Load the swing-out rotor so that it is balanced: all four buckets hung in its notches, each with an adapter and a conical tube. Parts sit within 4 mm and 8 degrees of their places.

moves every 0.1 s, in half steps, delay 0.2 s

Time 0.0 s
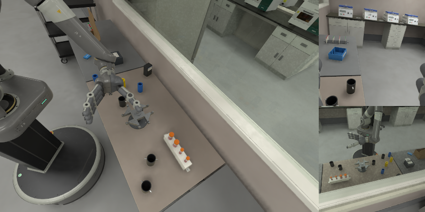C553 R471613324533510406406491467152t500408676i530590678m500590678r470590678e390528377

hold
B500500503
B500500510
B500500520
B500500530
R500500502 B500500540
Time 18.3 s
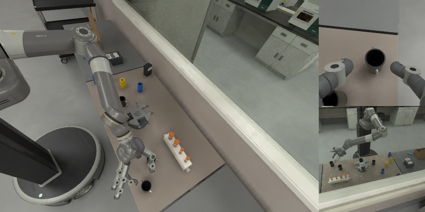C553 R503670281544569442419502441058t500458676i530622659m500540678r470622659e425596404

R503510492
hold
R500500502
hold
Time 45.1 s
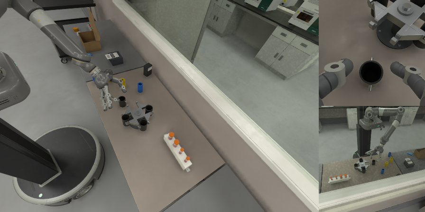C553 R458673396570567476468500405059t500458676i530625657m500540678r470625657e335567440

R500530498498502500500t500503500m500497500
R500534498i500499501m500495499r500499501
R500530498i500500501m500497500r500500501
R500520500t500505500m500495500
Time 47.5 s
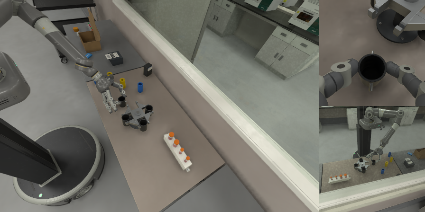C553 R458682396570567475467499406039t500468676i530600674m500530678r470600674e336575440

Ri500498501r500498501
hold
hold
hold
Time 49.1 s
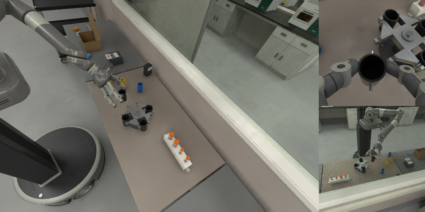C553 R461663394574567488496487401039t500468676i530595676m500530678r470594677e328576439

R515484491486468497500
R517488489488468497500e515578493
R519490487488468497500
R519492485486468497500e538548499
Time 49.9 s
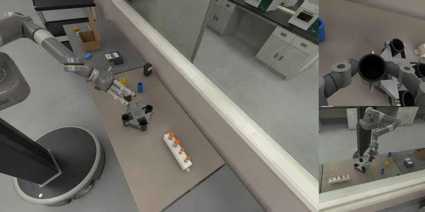C553 R469657390576564511540467415039t500468676i530595676m500530678r470594677e335603438

R517504489498490498500e540504501
R511502493e524496502
hold
hold
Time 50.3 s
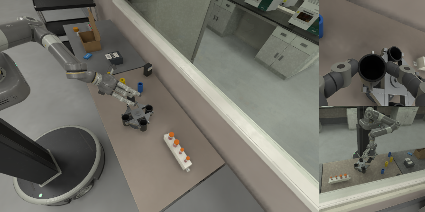C553 R473658387576563518550462422039t500468676i530595676m500530678r470594677e345606438

hold
hold
hold
hold
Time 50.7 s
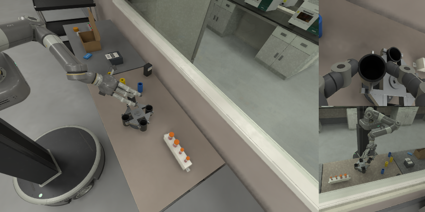C553 R473658387576562519550462422039t500468676i530595676m500530678r470594677e346606438

hold
R502504500498500500500
R504510498496500500500
R504518494
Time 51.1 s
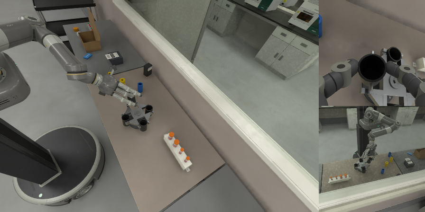C553 R473658387576562519550462422039t500468676i530595676m500530678r470594677e346606438

R505526490e516502499
R507532488e520502499
R507530490e514510497
R502516494e506510496
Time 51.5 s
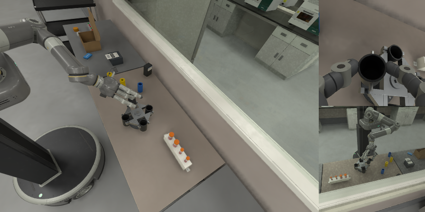C553 R474662386576563518550461423039t500468676i530595676m500530678r470594677e347608438

Re500506498
hold
hold
hold
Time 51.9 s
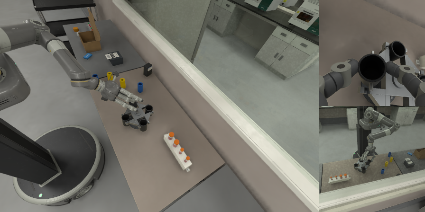C553 R475666385576563518550461423039t500468676i530595676m500530678r470594677e349610437

hold
hold
hold
hold
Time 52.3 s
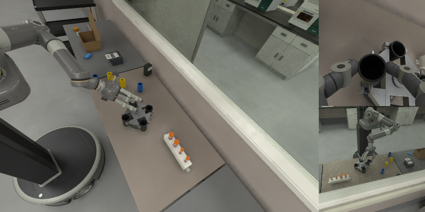C553 R475666385576563518550461423039t500468676i530595676m500530678r470594677e349610437

hold
hold
hold
hold
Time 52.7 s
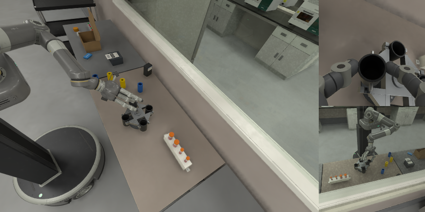C553 R475666385576563518550461423039t500468676i530595676m500530678r470594677e349610437

R500498500e502500502
Re502504504
Re502506504
Re504508504
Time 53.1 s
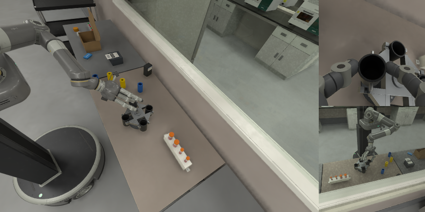C553 R475666385576563518550461423039t500468676i530595676m500530678r470594677e349610437

Re504510506
Re504514506
Re504514506
R500496500e504514506
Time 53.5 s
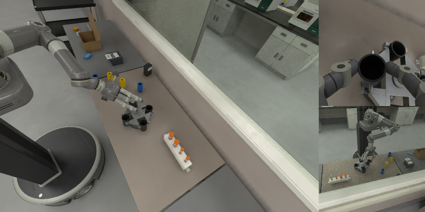C553 R475666385576563518550461423039t500468676i530595676m500530678r470594677e350612438

Re504514506
Re504512504
R500500500e502512504
R500500500e502510502
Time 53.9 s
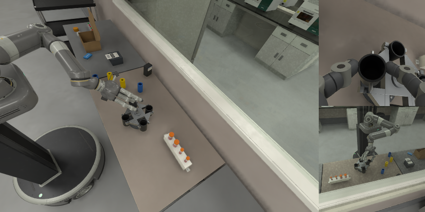C553 R475665385576563518550461423039t500468676i530595676m500530678r470594677e351615440

Re502508502
R500500500
hold
hold
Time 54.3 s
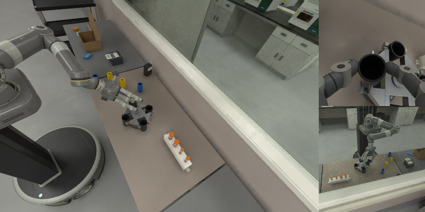C553 R475665385576563518550461423039t500468676i530595676m500530678r470594677e351617440

hold
hold
hold
hold
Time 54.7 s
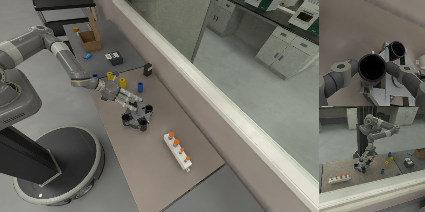C553 R475666385576563518550461423039t500468676i530595676m500530678r470594677e351617440

hold
hold
hold
hold
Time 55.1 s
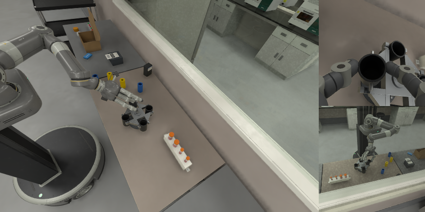C553 R475666385576563518550461423039t500468676i530595676m500530678r470594677e351617440

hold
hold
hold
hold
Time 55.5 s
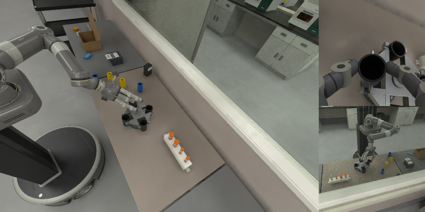C553 R475666385576563518550461423039t500468676i530595676m500530678r470594677e351617440

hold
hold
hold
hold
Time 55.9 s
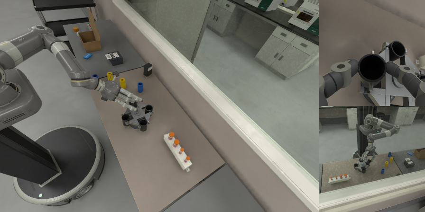C553 R475666385576563518550461423039t500468676i530595676m500530678r470594677e351617440

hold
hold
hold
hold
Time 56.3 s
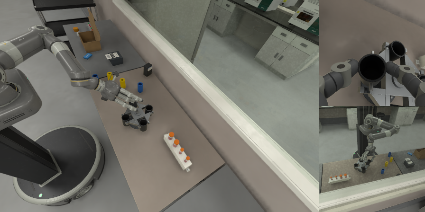C553 R475666385576563518550461423039t500468676i530595676m500530678r470594677e351617440

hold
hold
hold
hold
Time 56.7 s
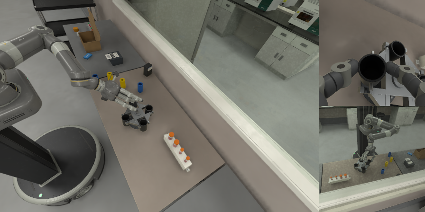C553 R475666385576563518550461423039t500468676i530595676m500530678r470594677e351617440

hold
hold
R500506498500500502500e502514498
R500512494e502530496
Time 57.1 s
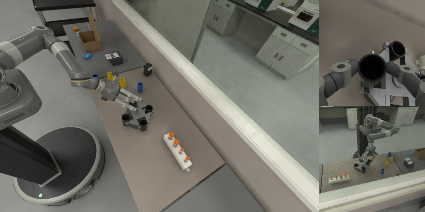C553 R475666385576563518550461423039t500468676i530595676m500530678r470594677e351617440

R503520492e501550490
R505526490e499558488
R502526494e499542490
R500520498e498520494
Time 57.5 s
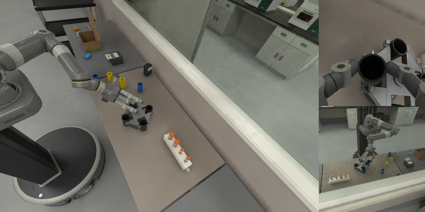C553 R476668384575563517550461423039t500468676i530595676m500530678r470594677e352624439

R500516500
R500514500
R500512500500502500500
R500508500
